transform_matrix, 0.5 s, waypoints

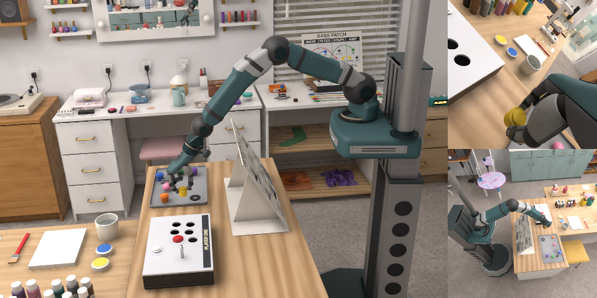R 684 188 107, -12 -3 -99, 96 27 -12, 17, tips 15 25 124, 15 67 125, 7 45 63. Base. Camera 365 1611 899, 11 -91 -41, -99 -9 -5
matrix: -0.270 0.956 -0.118 0.684 0.963 0.268 -0.035 0.188 -0.002 -0.123 -0.992 0.107; gripper: 0.017; thumb: 0.015 0.025 0.124; index: 0.015 0.067 0.125; middle: 0.007 0.045 0.063
base: 0.000 0.000 0.000

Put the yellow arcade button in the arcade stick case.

matrix: -0.488 0.866 -0.107 0.679 0.873 0.484 -0.057 0.361 0.002 -0.121 -0.993 0.120; gripper: 0.002; thumb: 0.015 0.032 0.122; index: 0.015 0.060 0.123
